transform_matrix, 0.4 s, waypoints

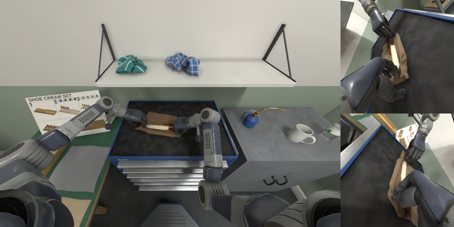R 503 -48 983, 16 7 -98, 24 97 10, 0, tips 15 38 125, 22 50 125, 4 49 127, -13 47 122, -27 49 109. L 564 197 984, 24 -6 -97, 2 100 -6, 47, tips 15 -16 125, 21 -77 125, 4 -78 125, -13 -77 122, -27 -80 109. Base. Head 0 46. Camera 115 1 1549, 70 0 -72, 0 -100 0
right matrix: -0.958 0.238 0.161 0.503 0.251 0.966 0.067 -0.048 -0.140 0.105 -0.985 0.983; gripper: 0.000; thumb: 0.015 0.038 0.125; index: 0.022 0.050 0.125; middle: 0.004 0.049 0.127; ring: -0.013 0.047 0.122; little: -0.027 0.049 0.109
left matrix: -0.971 0.016 0.239 0.564 0.001 0.998 -0.060 0.197 -0.240 -0.058 -0.969 0.984; gripper: 0.047; thumb: 0.015 -0.016 0.125; index: 0.021 -0.077 0.125; middle: 0.004 -0.078 0.125; ring: -0.013 -0.077 0.122; little: -0.027 -0.080 0.109
base: 0.000 0.000 0.000
head: 0.002 0.798

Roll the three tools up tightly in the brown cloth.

right thumb: 0.017 0.059 0.117; index: 0.020 0.038 0.121; middle: 0.005 0.043 0.123; little: -0.028 0.049 0.109
left matrix: -0.971 0.015 0.239 0.563 0.000 0.998 -0.062 0.184 -0.240 -0.061 -0.969 0.984; index: 0.021 -0.078 0.125; ring: -0.013 -0.078 0.122; little: -0.027 -0.079 0.109
